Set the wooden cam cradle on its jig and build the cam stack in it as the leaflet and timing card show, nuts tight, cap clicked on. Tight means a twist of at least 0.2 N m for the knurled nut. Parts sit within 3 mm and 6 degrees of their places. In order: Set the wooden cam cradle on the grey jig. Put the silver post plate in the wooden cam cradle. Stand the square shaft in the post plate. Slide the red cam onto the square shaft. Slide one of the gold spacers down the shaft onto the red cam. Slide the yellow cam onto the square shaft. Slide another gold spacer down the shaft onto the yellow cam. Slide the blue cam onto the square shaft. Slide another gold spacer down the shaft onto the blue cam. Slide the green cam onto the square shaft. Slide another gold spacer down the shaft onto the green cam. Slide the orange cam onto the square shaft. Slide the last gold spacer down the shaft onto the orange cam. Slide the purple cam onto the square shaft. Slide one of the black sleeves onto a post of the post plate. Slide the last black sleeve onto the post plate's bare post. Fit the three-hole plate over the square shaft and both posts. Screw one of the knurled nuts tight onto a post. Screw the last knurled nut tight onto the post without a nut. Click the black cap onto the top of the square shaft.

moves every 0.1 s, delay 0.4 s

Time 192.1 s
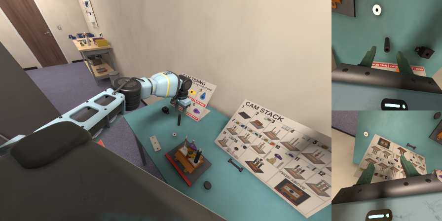C541 R625571284500600501405500530070e634530208 L522623385500600500440500580045e464554336

L500519500e505507498
L500513500
hold
L500503499
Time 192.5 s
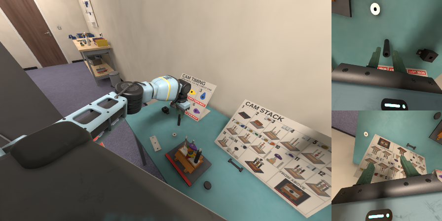C541 R625571284501600501405500530070e634530208 L521632385500600500440500580032e466558335

hold
L500500500500500500483
hold
hold
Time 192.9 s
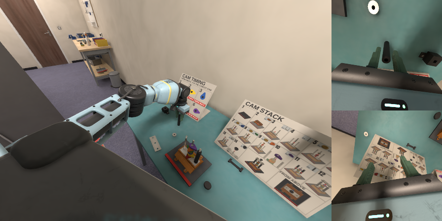C541 R625571284500600501405500530070e634530208 L521635385500600500440500580032e467560335

L500500500500500500494
hold
hold
L500494500
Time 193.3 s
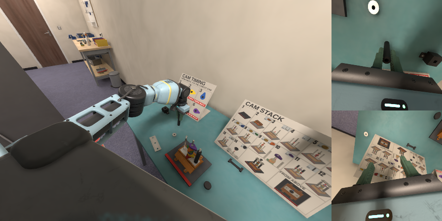C541 R625571284500600501405500530070e634530208 L521635385500600500440500580018e467560335

L500487498500499500500
L500478494500494500500
L499471488500489500500
L499463479500483500500
L498459470499477500500e473469506
L498457463499473500500
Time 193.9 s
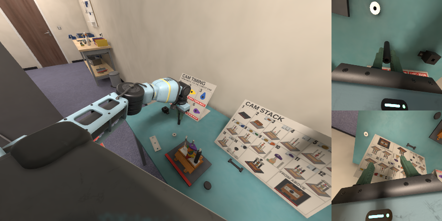C541 R625571284500600501405500530070e634530208 L521630384500600500437500577018e464556336

L498457457499471500500
L498460453499471500500
L497463450499471501500e483472498
L497469447499470501500e487474496
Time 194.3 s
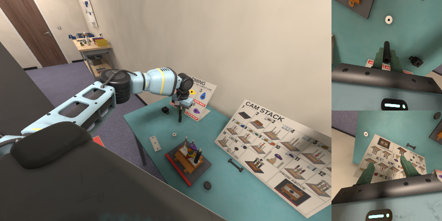C541 R625571284500600501405500530070e634530208 L521612372500600501415500553018e452543339

L498474445499471500500e491478496
L498481450499475500500e495482496
L498492457499479501500
L499496469499485500500
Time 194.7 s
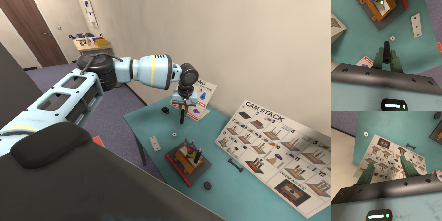C541 R625571284500600500405500530070e634530208 L520596350500600501401500510018e444532338

L500500481500491500500
L500501492500496500500
hold
L500500500
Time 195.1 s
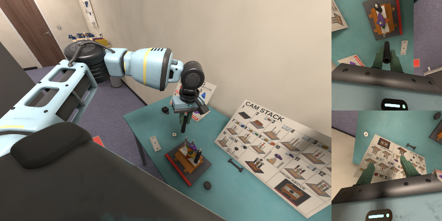C541 R625571284500600501405500530070e634530208 L519591332500600501402500479018e443526336

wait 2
L505501501
L509502502499500500500
L510503501
L509504501
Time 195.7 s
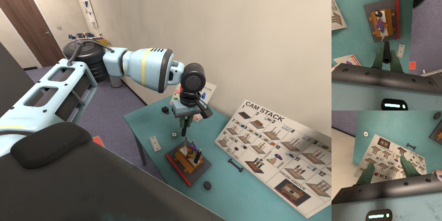C541 R625571284500600501405500530070e634530208 L519591329500600501403500475018e443525336

L505506501
L501507501
L500506500
L500505500
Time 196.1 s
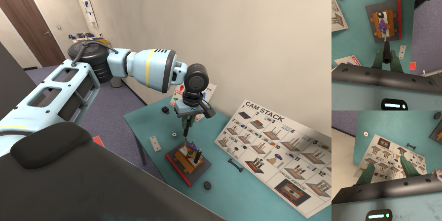C541 R625571284500600501405500530070e634530208 L522592330500600500403500475018e447527336

hold
hold
hold
L500504500
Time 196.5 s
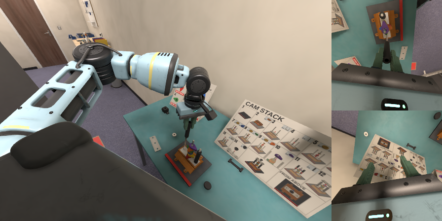C541 R625571284501600501405500530070e634530208 L523595330500600500403500475018e447528337

L500509500
L500516500
L500523500
L500531500e504512502
